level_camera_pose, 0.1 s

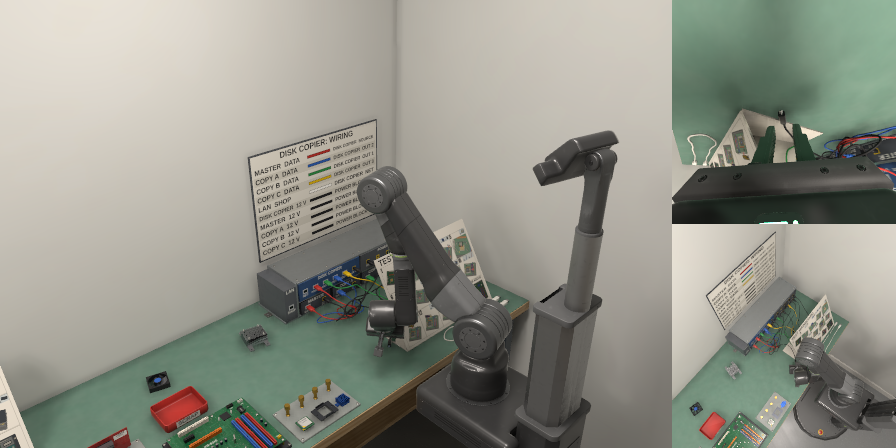R 117 1142 1507, 12 80 59, -98 0 20, 24. Base. Camera 1189, -2 44 90, 100 4 0
R529786627512580559402500520024 B500500500

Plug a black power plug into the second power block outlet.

R530791630510580559401500517020
